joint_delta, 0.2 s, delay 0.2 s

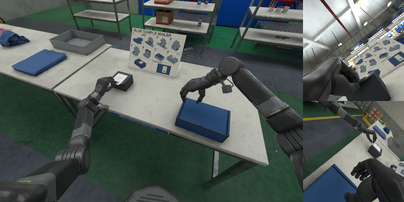R joints 64 32 -53 77 90 -79 -49, 530 -130 943, 0 0 -100, 10 99 0, 46, tips 15 16 124, 21 77 125, 4 77 125, -12 78 122, -28 80 110. L joints 31 14 15 54 114 -39 -109, 680 328 884, 84 -26 -47, -45 14 -88, 0, tips 15 -39 125, 21 -53 126, 4 -53 126, -13 -52 122, -28 -53 110. Torso joints 315. Base. Head 7 46. Camera 85 10 1405, 67 9 -74, 12 -99 0

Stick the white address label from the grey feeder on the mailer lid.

R500501500502500500501499t500500500i500500500m500500500r500500500l500500500 L492513475534501525534501t501485494i499507497m500504498r500504499l500503500 B500500500
